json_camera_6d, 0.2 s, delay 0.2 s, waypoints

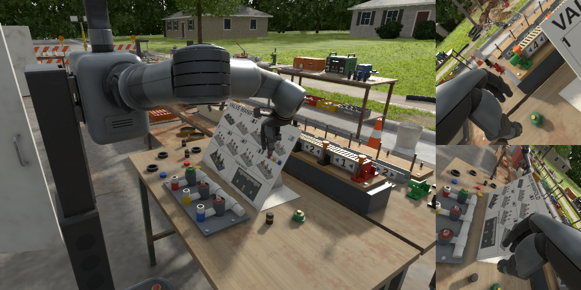R 167 11 890, 0 92 39, -10 -38 92, 25, tips 17 26 124, 25 67 124, 6 67 125, -13 40 66. L -13 -215 1587, 1 93 38, -94 14 -32, 50, tips 17 -13 123, 27 -80 125, 6 -80 125, -13 -40 67. Base. Camera 665, 0 -92 -39
{"right": {"position": [0.167, 0.011, 0.890], "rotation": [-0.995, 0.041, -0.090, -0.099, -0.384, 0.918], "gripper": 0.025, "thumb": [0.017, 0.026, 0.124], "index": [0.025, 0.067, 0.124], "middle": [0.006, 0.067, 0.125], "ring": [-0.013, 0.040, 0.066]}, "left": {"position": [-0.013, -0.215, 1.587], "rotation": [0.350, 0.351, -0.868, -0.937, 0.141, -0.321], "gripper": 0.050, "thumb": [0.017, -0.013, 0.123], "index": [0.027, -0.080, 0.125], "middle": [0.006, -0.080, 0.125], "ring": [-0.013, -0.040, 0.067]}, "base": [0.000, 0.000, 0.000]}

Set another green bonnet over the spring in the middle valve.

{"right": {"position": [0.166, 0.011, 0.890], "rotation": [-0.994, 0.048, -0.096, -0.107, -0.389, 0.915], "gripper": 0.025, "thumb": [0.017, 0.026, 0.124], "index": [0.025, 0.066, 0.124], "middle": [0.006, 0.068, 0.125], "ring": [-0.013, 0.040, 0.065]}, "left": {"position": [0.015, -0.225, 1.616], "rotation": [0.423, 0.344, -0.838, -0.906, 0.172, -0.386], "gripper": 0.050, "thumb": [0.017, -0.013, 0.123], "index": [0.027, -0.081, 0.125], "middle": [0.006, -0.080, 0.125], "ring": [-0.013, -0.040, 0.067]}, "base": [0.000, 0.000, 0.001]}
